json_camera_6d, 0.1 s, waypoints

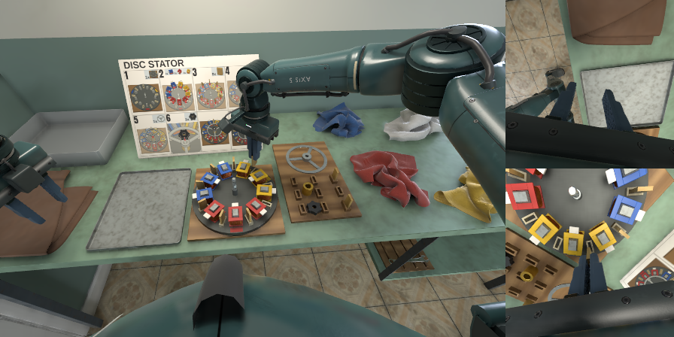R 4 -39 598, 0 70 72, -82 -42 40, 4. L -401 75 427, 0 69 72, 27 -70 66, 41. Base. Camera 508, 0 -69 -72
{"right": {"position": [0.004, -0.039, 0.598], "rotation": [-0.576, 0.587, -0.569, -0.818, -0.415, 0.399], "gripper": 0.004}, "left": {"position": [-0.401, 0.075, 0.427], "rotation": [-0.964, -0.191, 0.184, 0.265, -0.699, 0.665], "gripper": 0.041}, "base": [0.000, 0.000, 0.000]}

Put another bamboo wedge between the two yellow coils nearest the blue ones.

{"right": {"position": [0.006, -0.027, 0.613], "rotation": [-0.569, 0.589, -0.574, -0.822, -0.405, 0.401], "gripper": 0.000}, "left": {"position": [-0.401, 0.075, 0.428], "rotation": [-0.965, -0.186, 0.186, 0.263, -0.699, 0.665], "gripper": 0.041}, "base": [0.000, 0.000, 0.000]}
